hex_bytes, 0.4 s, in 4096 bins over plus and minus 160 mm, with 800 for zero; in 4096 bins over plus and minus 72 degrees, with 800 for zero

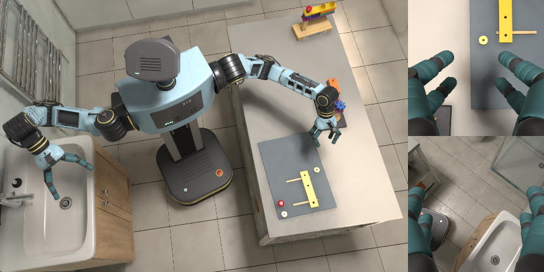R -495 1022 258, 43 73 -52, -69 -10 -72, 112, tips 19 -66 131, 19 66 131, -19 66 131, -19 -66 131. L 418 1414 510, 10 85 -51, -98 1 -18, 50, tips 18 33 130, 19 -33 131, -19 -33 131, -19 33 131. Base. Camera 2379, -7 93 36, 100 7 0

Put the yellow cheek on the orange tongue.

8008058028008008000008008008008008008008008008008008008009FF9FDBBF80C9137F58C6800800800800800800800800800800800800800800800
